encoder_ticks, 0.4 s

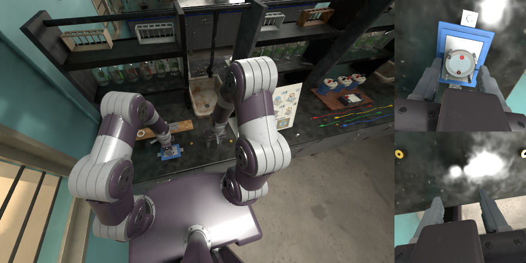R joints 0 12 29 126 -1 13 1, 323 -190 114, 0 0 -100, 0 -100 0, 58. L joints -21 27 36 100 1 17 -69, 380 64 48, -1 0 -100, -100 0 1, 58. Torso joints 795. Base. Camera 10 -18 778, 52 -13 -84, -24 -97 0
2048,2182,2376,3477,2035,2201,2060,58,1806,2360,2456,3182,2054,2246,1259,58,795,0,0,2048

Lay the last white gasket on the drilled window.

2047,2183,2375,3475,2035,2203,2061,58,1914,2375,2401,3126,2050,2345,1434,64,795,0,0,2048
